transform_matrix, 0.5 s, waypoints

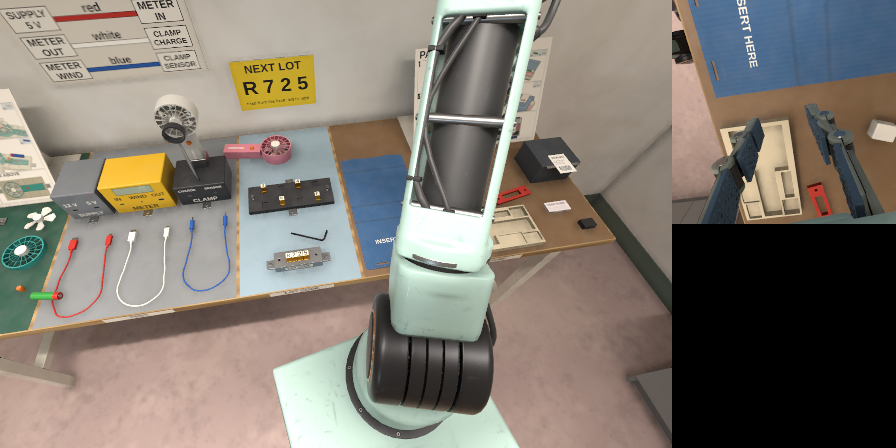R 376 -322 134, 1 0 -100, 100 -7 1, 52. Base. Camera -13 111 755, 52 -19 -83, -35 -94 0
matrix: 0.067 0.998 0.007 0.376 0.998 -0.067 -0.001 -0.322 -0.001 0.007 -1.000 0.134; gripper: 0.052
base: 0.000 0.000 0.000

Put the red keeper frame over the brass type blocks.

matrix: 0.009 1.000 0.006 0.373 1.000 -0.009 -0.012 -0.511 -0.012 0.006 -1.000 0.099
